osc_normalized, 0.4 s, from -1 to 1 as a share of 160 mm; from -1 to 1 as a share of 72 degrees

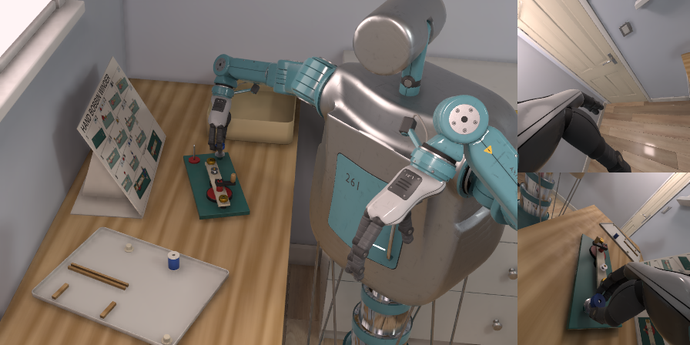R -13 -675 66, 1 0 -100, 84 54 0, 23, tips 16 27 125, 24 66 126, 6 64 125. L 427 265 503, 0 0 -100, -100 0 0, 96, tips 15 12 123, 21 -106 124, 4 -106 125. Base. Camera 1133 767 1188, -56 -62 -55, -76 65 5

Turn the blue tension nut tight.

[0.000, 0.002, 0.002, 0.003, 0.000, -0.690, 0.88, 0.010, 0.045, -0.012, -0.005, -0.020, -0.005, 0.000, -0.025, -0.007, 0.000, 0.000, 0.000, 0.000, 0.000, 0.000, -1.00, 0.000, 0.000, 0.000, 0.000, 0.000, 0.000, 0.000, 0.000, 0.000, 0.000, 0.000, 0.000]
